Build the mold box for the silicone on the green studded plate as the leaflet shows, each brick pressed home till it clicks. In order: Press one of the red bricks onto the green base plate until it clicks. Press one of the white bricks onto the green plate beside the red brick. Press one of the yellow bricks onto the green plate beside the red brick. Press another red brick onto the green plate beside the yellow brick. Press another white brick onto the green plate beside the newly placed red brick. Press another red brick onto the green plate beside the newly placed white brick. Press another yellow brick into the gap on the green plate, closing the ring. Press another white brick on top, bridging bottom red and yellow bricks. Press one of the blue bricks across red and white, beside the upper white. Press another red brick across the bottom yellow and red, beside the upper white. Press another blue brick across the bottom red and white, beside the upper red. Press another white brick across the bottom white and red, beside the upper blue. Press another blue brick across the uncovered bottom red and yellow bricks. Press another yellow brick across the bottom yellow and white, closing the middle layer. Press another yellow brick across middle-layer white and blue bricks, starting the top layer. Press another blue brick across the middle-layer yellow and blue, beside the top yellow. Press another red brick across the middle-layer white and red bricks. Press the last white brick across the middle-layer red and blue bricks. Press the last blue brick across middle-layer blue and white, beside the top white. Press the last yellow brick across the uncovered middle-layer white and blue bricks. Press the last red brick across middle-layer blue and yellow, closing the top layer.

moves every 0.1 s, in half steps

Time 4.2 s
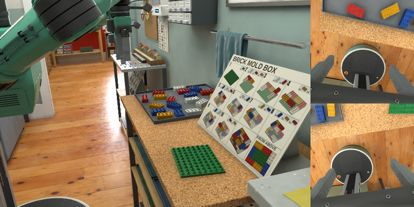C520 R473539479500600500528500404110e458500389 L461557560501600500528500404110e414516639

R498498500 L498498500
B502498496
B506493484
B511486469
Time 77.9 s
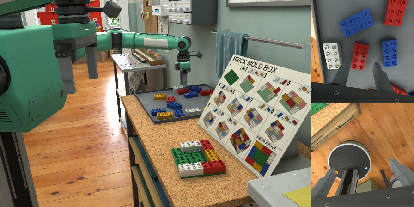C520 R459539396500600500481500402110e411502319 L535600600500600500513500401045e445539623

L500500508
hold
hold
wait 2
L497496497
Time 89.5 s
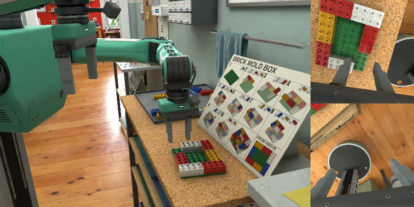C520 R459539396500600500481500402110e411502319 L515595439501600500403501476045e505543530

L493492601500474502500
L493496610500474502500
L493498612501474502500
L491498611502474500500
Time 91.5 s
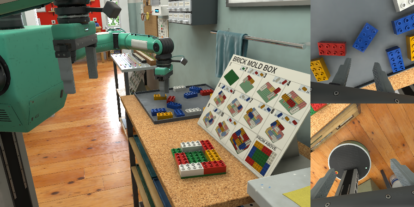C520 R459539396500600500481500402110e411502319 L509596554500600500465500406045e447539622

L493508603500472500500
L493508595502474500500
L493510585502474500500
L495510571500474500500
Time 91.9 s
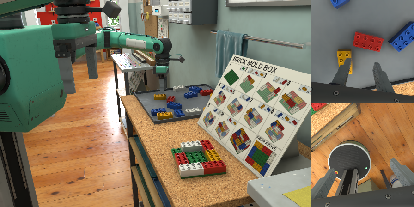C520 R459539396500600500481500402110e411502319 L508598574500600500484500401045e433537627

L496508557500474498500
L496506542500478498500
L497506530502484500500
L498504516502488500500
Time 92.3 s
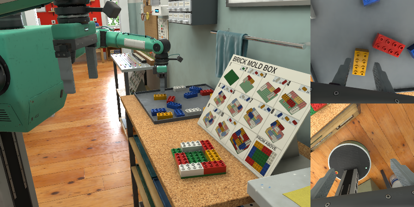C520 R459539396500600500481500402110e411502319 L507600582500600500498500400045e427536629

L499500506
L498498501500498500500
hold
hold
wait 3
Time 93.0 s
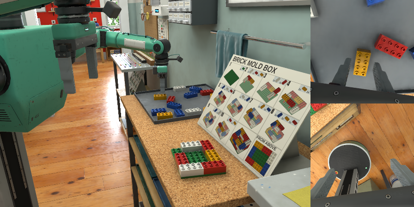C520 R459539396500600500481500402110e411502319 L507600583500600500500500400045e427536629

L497498495
hold
hold
hold
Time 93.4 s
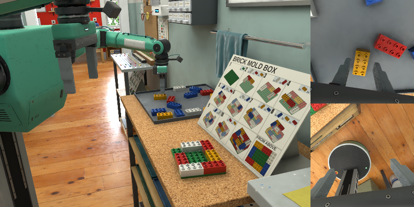C520 R459539396500600500481500402110e411502319 L507600583500600500500500400045e427536629

L500510500
L501524502500498500500
L500530502
L498528500
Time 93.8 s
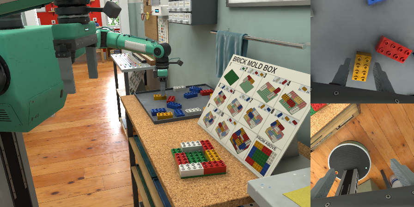C520 R459539396500600500481500402110e411502319 L507605583499600500501500400045e428537629

L499522498
L498516500
L498508500
hold
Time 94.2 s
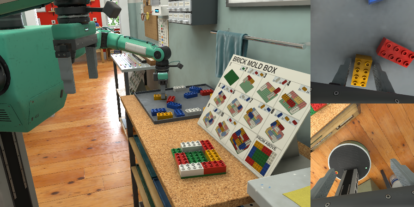C520 R459539396500600500481500402110e411502319 L507608583500600500501500400045e428537629

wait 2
L498498500500500500460
L498498500500500500460
L498498500500500500460
L498496500500500498490
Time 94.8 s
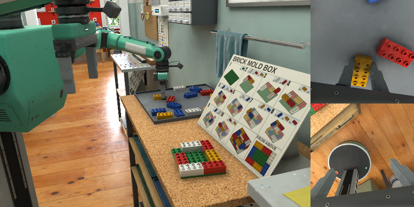C520 R459539396500600500481500402110e411502319 L507608583499600500501500400031e428537629

L498486500500500498490
L498468500500500500490
L499454496
L499448487500502500500
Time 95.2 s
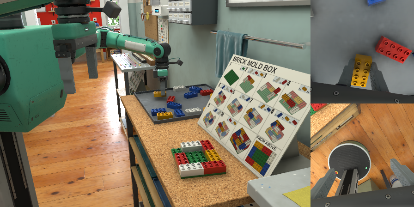C520 R459539396500600500481500402110e411502319 L507603583500600500501500400031e427536629

L499452473500506500500
L501460455500514500500
L500472434500522500500
L502480416500526500500
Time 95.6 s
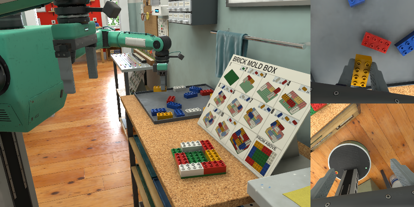C520 R459539396500600500481500402110e411502319 L508595574500600500492500400031e432537628

L502488400500528500500e571506479
L502494391500528500500e581504471
L503498389500530500500e585504464
L501498387500530500500
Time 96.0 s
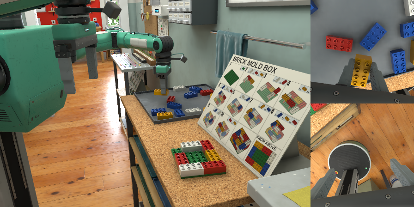C520 R459539396500600500481500402110e411502319 L509594552500600501471501404031e448538622

L503498387498528500500
L503498387498528500500
L503498389500530500500
L501498389500530500500e587504431
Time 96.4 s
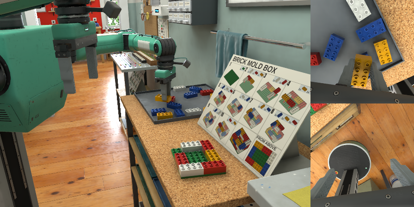C520 R459539396500600500481500402110e411502319 L510594528500600501452501412031e466541610

L503500389498528500500
L503498389498528500500
L503498387500530500500
L503498387500530500500
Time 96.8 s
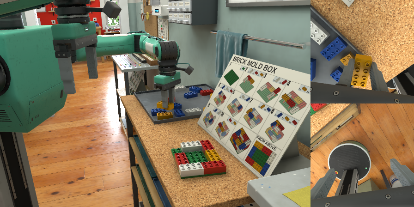C520 R459539396500600500481500402110e411502319 L511594505500600501434500425031e483542593

L503498389498528500500e563504402
L503498389498528500500e557500403
L503498389498530500500e552498398
L503500389500530500500
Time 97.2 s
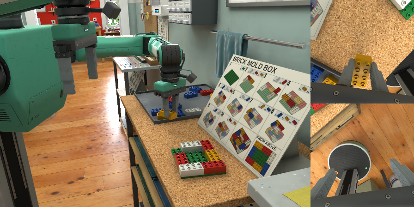C520 R459539396500600500481500402110e411502319 L512594481499600500420500440031e496542572

L503498389499528498500
L503498389499528498500
L503498396498528500500
L503500406498530500500e517496405
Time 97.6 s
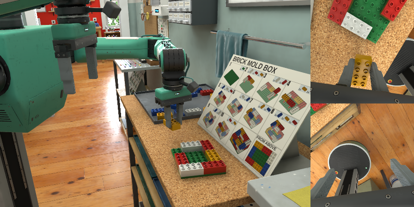C520 R459539396500600500481500402110e411502319 L513594458500600501409500458031e503543550

L501504420498530500500
L502504435499528498500
L500506451498526500500
L500508465500524500500
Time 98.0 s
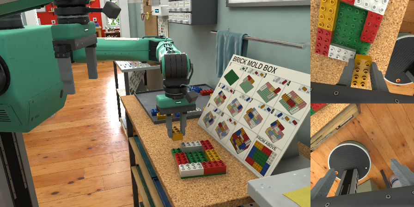C520 R459539396500600500481500402110e411502319 L514595443500600500402500478031e505543535

L499510477500518500500
L499512487498512500500
L499512496498506500500
L500510500
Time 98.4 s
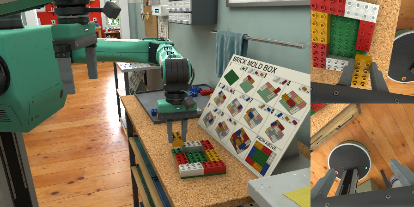C520 R459539396500600500481500402110e411502319 L514598439500600500401500488031e505544532

L500508502
L497508503
L497508503
hold
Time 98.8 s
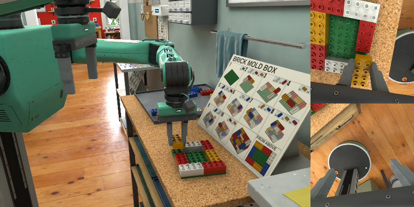C520 R459539396500600500481500402110e411502319 L514600439500600500401500488031e505545532

L500500502
hold
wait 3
L499498504
L499498506
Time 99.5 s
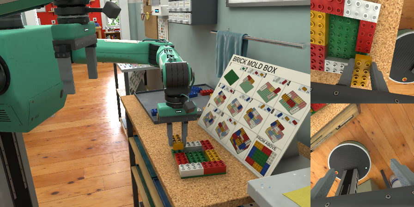C520 R459539396500600500481500402110e411502319 L514600439500600500401500488031e505546532

hold
hold
hold
L500510502502502499500
L500520502
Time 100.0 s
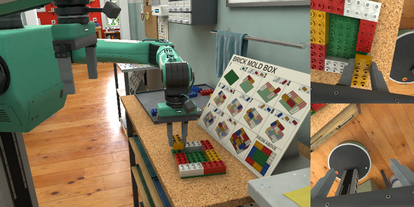C520 R459539396500600500481500402110e411502319 L514601439500600501401500488031e505546532

L500524500
L502520499
L502518499
L500516500
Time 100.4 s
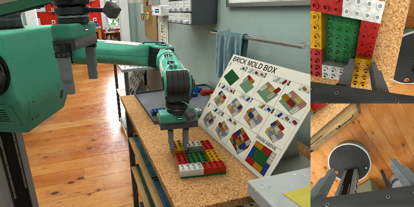C520 R459539396500600500481500402110e411502319 L515606439500600501401500489031e504548531

L498518501
L498522501498500500500
L498530501
L498538501496500501500e498518501
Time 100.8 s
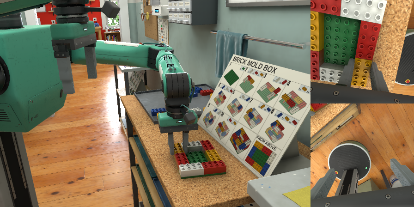C520 R459539396500600500481500402110e411502319 L515608439501600501401501489031e504550531

L498536501
L497534503
L497520503502500500500
L497508503504500501500
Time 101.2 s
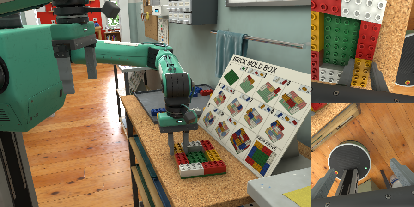C520 R459539396500600500481500402110e411502319 L515608439501600499401501489031e504549531

L497504503
hold
hold
hold
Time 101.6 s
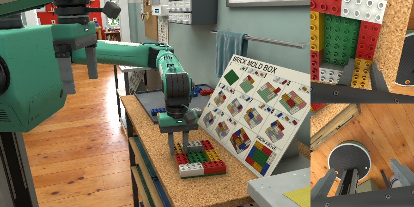C520 R459539396500600500481500402110e411502319 L515608439501600500401501488031e504549531

L498498501500500500500
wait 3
L499498504500500500514
hold
L500498502
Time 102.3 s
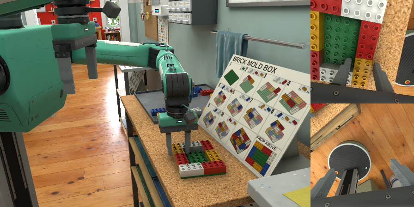C520 R459539396500600500481500402110e411502319 L515608439501600500401501488045e504549531

hold
hold
L497486503502502500500
L497470503
L498456508502500500500
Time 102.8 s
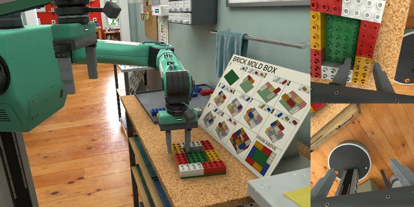C520 R459539396500600500481500402110e411502319 L515605439501600501401501489045e504548531

L500452516
L502458533
L505466555500498500500
L505478578500496500500
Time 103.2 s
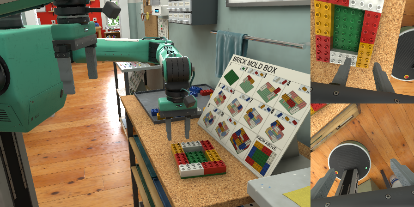C520 R459539396500600500481500402110e411502319 L515597445501600501401501488045e505544537

L507484595500496500500e491492586
L508492607500496502500e484494597
L509496614500496502500e476498603
L508500615500496500500e471498606
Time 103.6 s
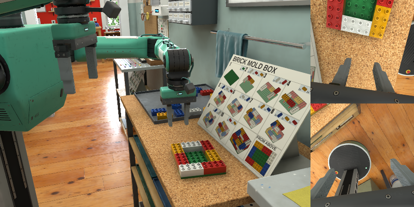C520 R459539396500600500481500402110e411501319 L517595464500600501401500486045e501542558

L508500615500496500500e464500602
L508498615500496500500e459498599
L510494616500496500500
L508502617501496502500
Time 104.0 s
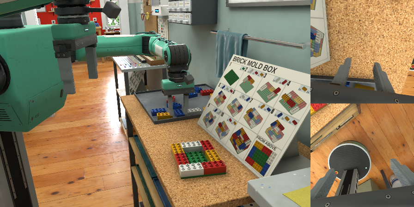C520 R459539396500600500481500402110e411502319 L519595491501600500402501483045e492542580

L510498616500496502500
L510500616500496500500
L508500615500496500500
L508498615500496500500e435490572
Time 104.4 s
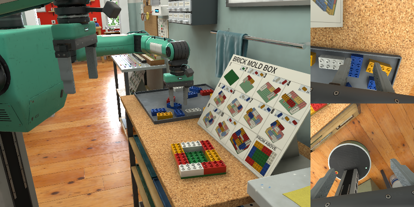C520 R459539396500600500481500402110e411502319 L522595515500600500402500480045e479542598

L510498616502496500500e434486568
L510498616502496500500
L509498614500496500500
L509498614500496500500
